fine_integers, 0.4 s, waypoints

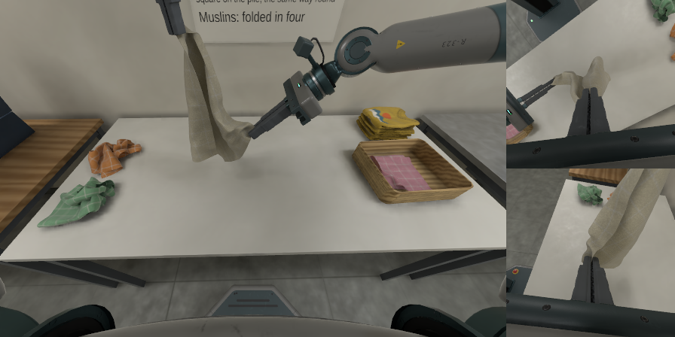R 507 -4 292, 0 73 -69, 100 1 1, 2. L 552 146 504, -3 -4 -100, 39 92 -4, 2. Base. Head 0 49. Camera 134 0 574, 66 0 -75, 0 -100 0
50679,-395,29200,-17267,-17543,-7527,174,55201,14597,50413,-6192,-30568,636,188,0,0,0,-7,8503

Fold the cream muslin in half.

49674,-6395,33200,-18534,-19038,-5746,0,52701,15099,48913,-8392,-29900,979,0,0,55,2,-7,8476
